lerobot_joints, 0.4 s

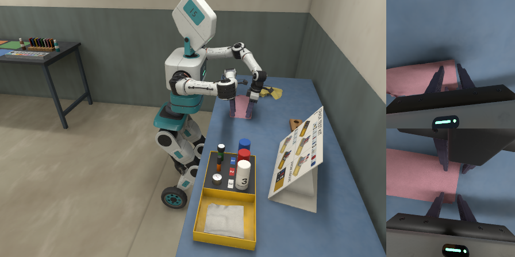R joints 104 29 -99 126 -90 82 -83, 353 -76 28, 14 0 -99, -1 -100 0, 42. L joints 105 -7 -109 63 -59 83 64, 443 -78 28, -16 0 -99, -1 -100 0, 42. Torso joints 279. Base. Camera 414 -1517 888, -18 80 -57, 98 21 -1
{"right_j1.pos": 103.6, "right_j2.pos": 29.0, "right_j3.pos": -99.0, "right_j4.pos": 125.9, "right_j5.pos": -89.9, "right_j6.pos": 82.0, "right_j7.pos": -83.0, "right_grip.pos": 33, "left_j1.pos": 104.7, "left_j2.pos": -7.2, "left_j3.pos": -109.2, "left_j4.pos": 63.3, "left_j5.pos": -58.6, "left_j6.pos": 82.6, "left_j7.pos": 63.9, "left_grip.pos": 33, "t1.pos": 279.4, "forward.pos": 0.0, "left.pos": 0.0, "turn_left.pos": 0.0}

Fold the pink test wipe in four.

{"right_j1.pos": 103.1, "right_j2.pos": 29.0, "right_j3.pos": -99.4, "right_j4.pos": 126.0, "right_j5.pos": -90.6, "right_j6.pos": 81.7, "right_j7.pos": -82.9, "right_grip.pos": 33, "left_j1.pos": 104.3, "left_j2.pos": -7.4, "left_j3.pos": -109.4, "left_j4.pos": 63.0, "left_j5.pos": -58.8, "left_j6.pos": 82.4, "left_j7.pos": 63.8, "left_grip.pos": 33, "t1.pos": 279.4, "forward.pos": 0.0, "left.pos": 0.0, "turn_left.pos": 0.0}
